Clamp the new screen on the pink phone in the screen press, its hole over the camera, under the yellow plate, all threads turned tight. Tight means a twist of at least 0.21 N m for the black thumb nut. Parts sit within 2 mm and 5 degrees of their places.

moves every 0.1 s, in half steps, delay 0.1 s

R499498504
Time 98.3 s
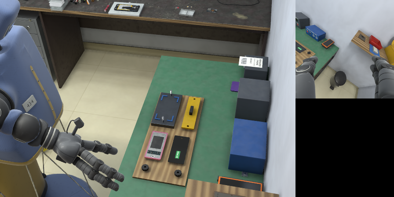C543 R464728424584554491515462409152t500408677i515590678m485590678e307693368

B500500505
B500500519
R500496503 B500500536
B500500551
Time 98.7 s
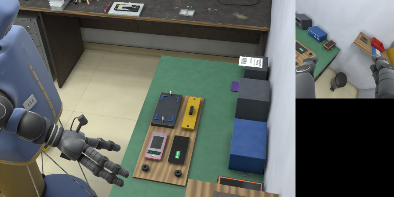C543 R468728429584554495518462409152t500408677i515590678m485590678e311693367

B500500561
B500500565
B500500562
B500500554
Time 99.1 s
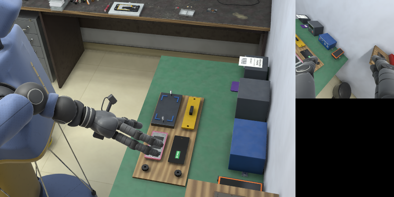C543 R489728455584554509534462414152t500408677i515590678m485590678e343692366

B500500541
B500500524
hold
hold
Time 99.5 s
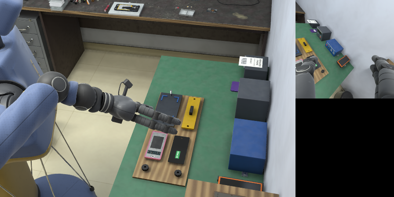C543 R499728471582554518543462418152t500408677i515590678m485590678e366693368

hold
hold
hold
hold
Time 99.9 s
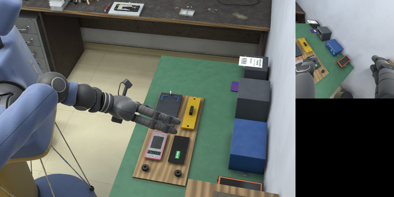C543 R499728470582554518543462418152t500408677i515590678m485590678e367693368

hold
R496498502
R497498500503502500500
R497500500504502501500
R497502497504502501500
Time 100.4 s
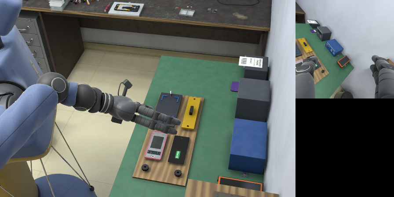C543 R498728470582554518542463417152t500408677i515590678m485590678e367693368

R497502497504504501500e495524490
R497502497506504502500e494520492
R496502499507504504500
R495504496509504502500
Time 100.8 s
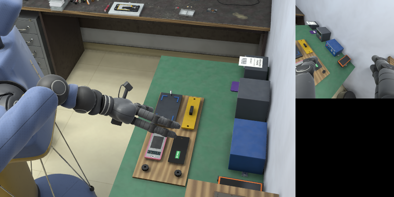C543 R498729469582554518541467415152t500408677i515590678m485590678e366695367

R495506493509506502500e496538486
R497506495510506503500e496532489
R495506496510506503500e493530489
R497508495512506502500
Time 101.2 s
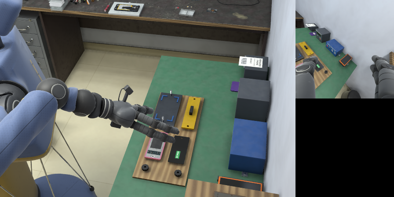C543 R498731467582555519538474411152t500408677i515590678m485590678e365698366

R497508495513508503500e497544485
R497512495515508505500e496538489
R495512496515508505500e496540489
R495512496515508505500e499548486
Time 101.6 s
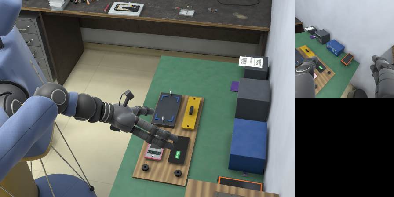C543 R498734466581555520534483407152t500408677i515590678m485590678e364702364

R495514496516508506500e502552486
R497514497518508507500e503550487
R498516499518508507500e503550487
R497516500518508507500e505552488
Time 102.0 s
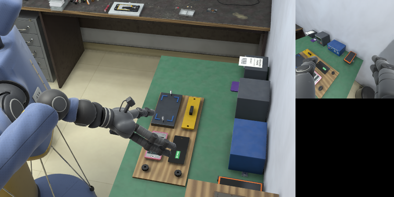C543 R497738465580556522529496404152t500408677i515590678m485590678e364708363

R497516503519510506500e506556487
R497516503520510507500e506558487
R498518506519508508500e510558488
R498520509521508510500e516560490
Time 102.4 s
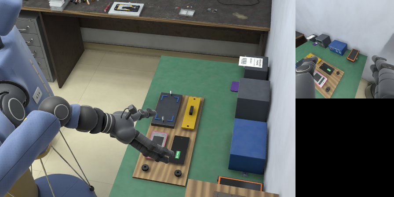C543 R497741464579556525523509403152t500408677i515590678m485590678e364715361

R501522511522510508500e516562490
R501520514522510508500e518560491
R500520518522508511500e518556491
R500518521522508511500e518548494
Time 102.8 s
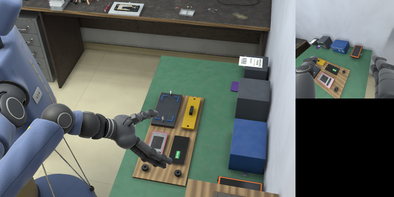C543 R497747466577557529515528405152t500408677i515590678m485590678e366724360

R500518524522508511500e518548494
R504520527522508511500e521544497
R504520529522508511500e520534498
R503520534522508514500e514524502
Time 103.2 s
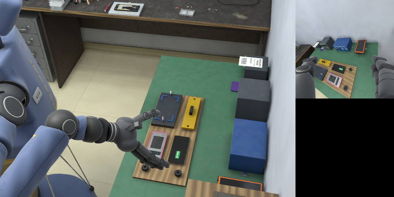C543 R497753469574558535507545411152t500408677i515590678m485590678e371735359

R501518535522506514500
R500520537522506514500e510512501
R500516540522506514500
R502518544521506515500
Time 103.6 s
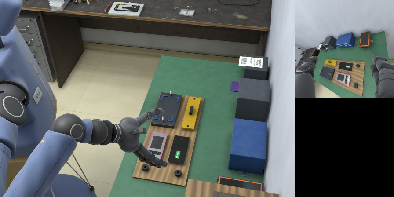C543 R497758476570559541497560420152t500408677i515590678m485590678e378743359

R504516545521506515500
R502518547520506517500
R497516547520504517500e495464496
R497516550520504517500e485440493
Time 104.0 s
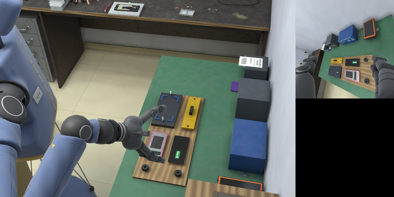C543 R497762483566559547487570429152t500408677i515590678m485590678e391757362

R494514553521506518500e495452496
R495520561523506522500e514476502
R494522566522506524500e533494507
R495516559519504521500e533502510
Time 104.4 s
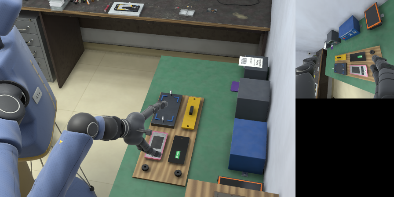C543 R497766494559561553475576440152t500408677i515590678m485590678e395752363

R491514553516502519500e532504512
R490510555513504519500e532494509
R487512555513504519500e534494513
R489510553510504519500e535494511
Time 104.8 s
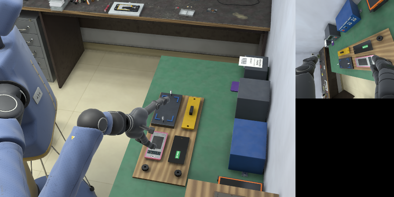C543 R495770506552563558461578451152t500408677i515590678m485590678e406753366

R489514553510502519500e537492516
R487512552509504521500e540492515
R486510551507504519500e538484517
R484512549504504520500e537484516
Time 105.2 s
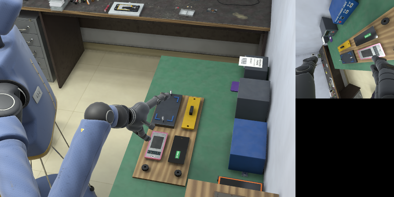C543 R493773517545565562449575458152t500408677i515590678m485590678e416751371

R483508548504504520500e537480516
R481514547504504520500e535482517
R483512541503506518500e535480517
R483508541501506517500
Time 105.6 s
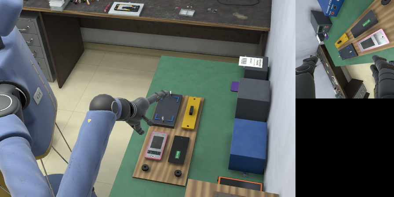C543 R490777527537569562437568463152t500408677i515590678m485590678e426747376

R482514540499506517500e536472520
R483512535499506517500e528462519
R483510533497508519500e528456519
R481512528496508517500e529460522
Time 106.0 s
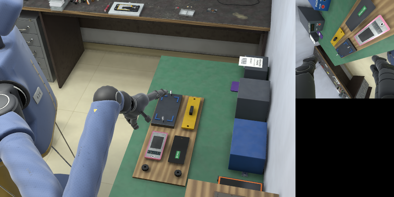C543 R487780535531573561427559466152t500408677i515590678m485590678e435740381

R482514527495508515500e526462522
R483514523495510515500e523466519
R484512518494510516500e523464522
R487512515493510515500e520458520
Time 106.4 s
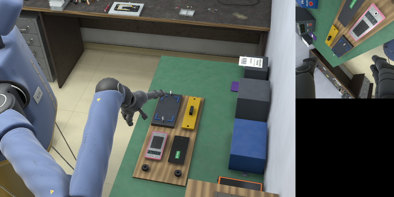C543 R483783540526578557418549470152t500408677i515590678m485590678e443731387

R487514515492510512500e517454520
R485514511492512512500e514456520
R486512507491512511500e515456523
R489510504491512511500e512456520
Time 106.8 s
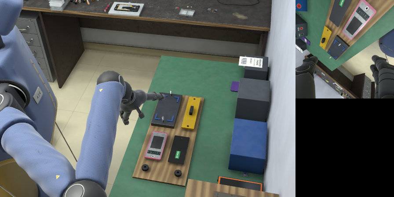C543 R481787542522583551412539475152t500408677i515590678m485590678e448721393

R490510502491514511500e510454522
R493510499489514509500e510456519
R494510498491512508500e506458521
R494508495491514508500e503458518
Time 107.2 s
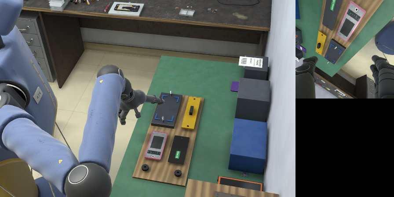C543 R479790542521588543407531482152t500408677i515590678m485590678e451711398

R494508492489514507500e503456518
R495506490490514505500e502458520
R496506489490514505500e499458517
R498506487490514505500e497460516
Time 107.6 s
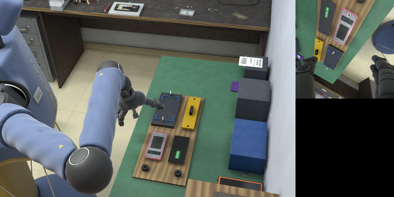C543 R478792540520591535404525489152t500408677i515590678m485590678e452701403

R498506487492514503500e496462517
R498504487492514503500e496462517
R499502486490514502500e497464516
R500500484490514502500e495466515
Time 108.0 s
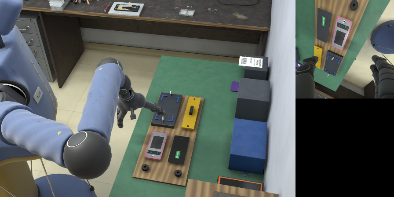C543 R478794536521594527402522498152t500408677i515590678m485590678e452691408

R500500484493514502500e491468513
R500500484493514502500e492470512
R500500484492512501500e494472513
R500500484492512501500e494472510
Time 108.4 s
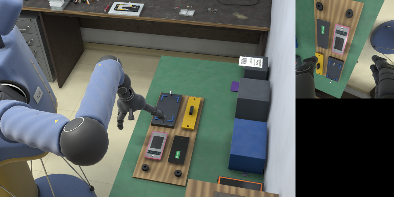C543 R479794532522596520402521508152t500408677i515590678m485590678e451683412

R500498484494512500500e489474509
R500496484494510500500e491476508
R502498486494510500500e492480509
R500498487494510500500e494484508
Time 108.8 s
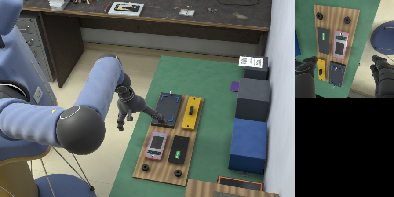C543 R480795528523596514403521515152t500408677i515590678m485590678e449677415

R499496489496508499500e492486506
R499496489496508499500e493486505
R501496490496508499500e495488503
R501496493496506499500e495490503
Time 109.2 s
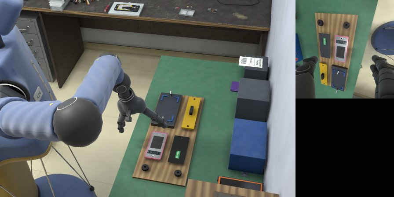C543 R480795525524597509404521520152t500408677i515590678m485590678e448673417

R501498493497504500500
R500498494497504500500e496494499
R498496496498504499500e496494502
R497496497498504499500e497496500
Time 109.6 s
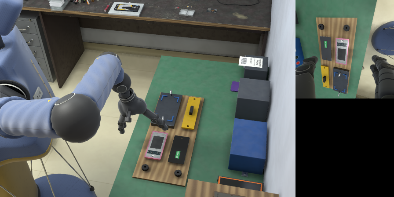C543 R481794523524597506405522524152t500408677i515590678m485590678e447670419

hold
hold
hold
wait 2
R496494505
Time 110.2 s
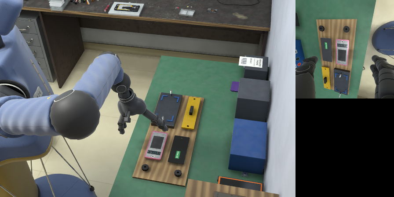C543 R481794523524597505406522525152t500408677i515590678m485590678e447669420

hold
hold
hold
R532538512495500515500t500507500i500494500m500494500
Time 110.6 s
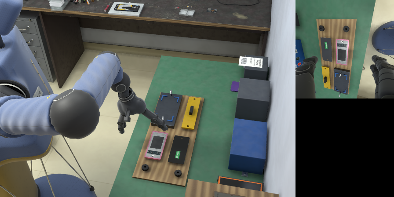C543 R480794523525597505406522525152t500408677i515590678m485590678e447669420

R561580521494500529500t500512500i500488500m500488500e577552545
R568610522493500536500t500511500e591568557
R552606516494500532500t500509499i500490499m500490499e579568552
R523566509497500519500t500507500i500489500m500489500e548546530
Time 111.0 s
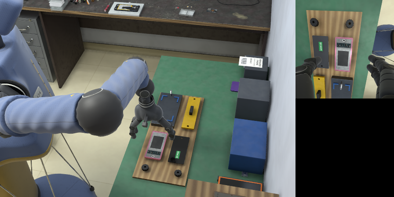C543 R491812526504600501403504525136t500420677i515579678m485579678e460677429

R503520503t500506500i500489500m500489500
Rt500506500i500488500m500488500
Rt500507500i500489500m500489500
Rt500507500i500489500m500489500
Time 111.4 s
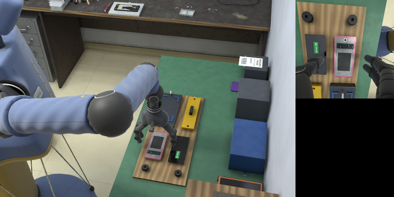C543 R493817526499600500403499525115t500428677i515565678m485565678e466682433

Rt500508500i500488500m500488500
R500498503t500508500i500495500m500495500
R500498503t500509500i500495500m500495500
Rt500509500i500497500m500497500
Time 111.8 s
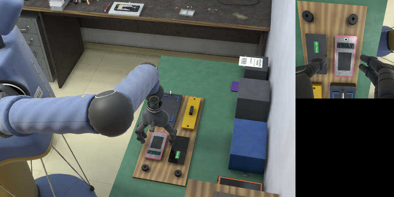C543 R493817527499600500403499525095t500437677i515554678m485554678e466682433

Rt500505500i500499500m500499500
Rt500503500i500494500m500494500
Rt500500499i500499500m500499500
Rt500503500
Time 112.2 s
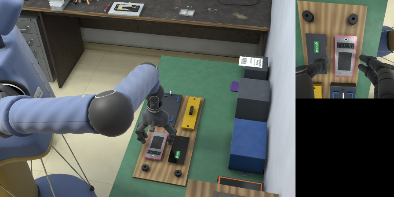C543 R493817527499600500403499525087t500443677i515552678m485552678e466682433

R497498503i500499500m500499500
R497506503t500510499i500493499m500493499
R496516502499502502500t500502500i500501500m500501500
R497520500
R497520500
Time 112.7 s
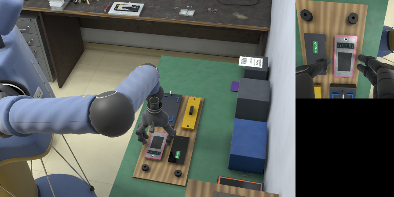C543 R493819527498600500403498525075t500450676i515547678m485547678e467684433

R496518502
R496516502
R497512503
R499508502
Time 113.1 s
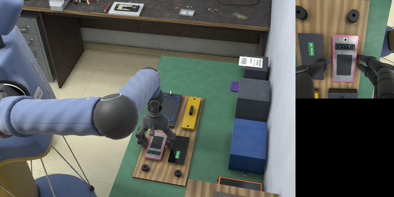C543 R493824527498600500403498525081t500447677i515551678m485551678e469686434

hold
hold
R499496502t500504500i500496500m500496500
R499494502t500511500i500488500m500488500
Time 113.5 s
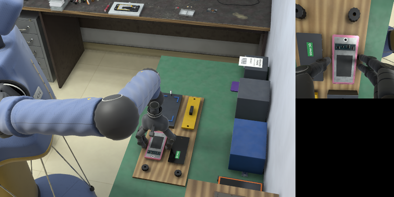C543 R493825527499600500403499525081t500448677i515551678m485551678e469687434

R499494502t500503500i500498500m500498500
Rt500507499i500495499m500495499
Rt500501500i500499500m500499500
Rt500505500i500495500m500495500
Rt500508499i500493499m500493499
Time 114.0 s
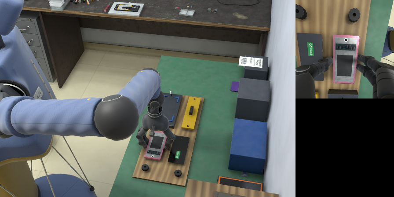C543 R493824527498600500403498525067t500455677i515544678m485544678e469687434

Rt500510499i500493499m500492499
hold
Rt500510498i500493499
Rm500492499
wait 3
R496496502
R494494500
hold
hold
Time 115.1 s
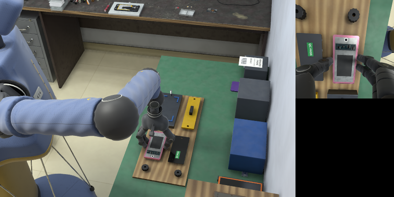C543 R493824527498600500403498525065t500456676i515543678m485544678e469687434

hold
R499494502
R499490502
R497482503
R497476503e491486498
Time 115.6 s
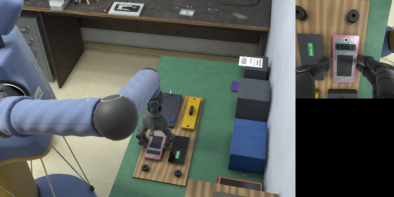C543 R493823526498600500403498525065t500456676i515543678m485544678e468687433

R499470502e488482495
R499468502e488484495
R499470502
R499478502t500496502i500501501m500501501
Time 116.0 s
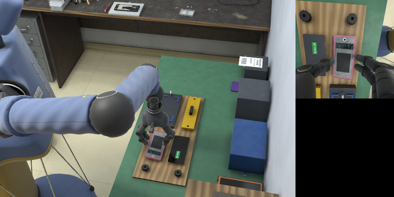C543 R493818526498600500403498525053t500463675i515539677m485538677e466683433

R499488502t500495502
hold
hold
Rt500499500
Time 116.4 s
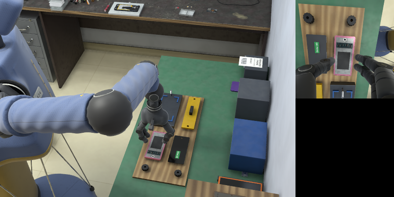C543 R493815526498600500403498526057t500460677i515539678m485539678e465681433

R499500502t500491500i500509500m500509500
R499504502t500487500i500512500m500513500
R499506502t500489500
R499506502501500498500
hold
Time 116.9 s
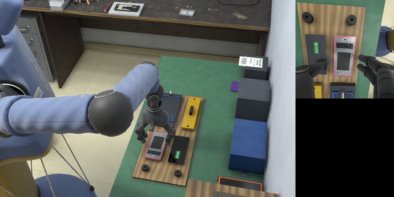C543 R493817526498600500403498525079t500448677i515550678m485550678e466682433

hold
hold
R499506502
R499516502498502499500
R499522502
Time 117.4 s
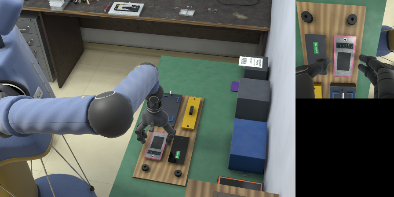C543 R493817526499600501403499525081t500447677i515551678m485551678e466683432

R500522503500502500500
R499520502
R499516502
R499512502
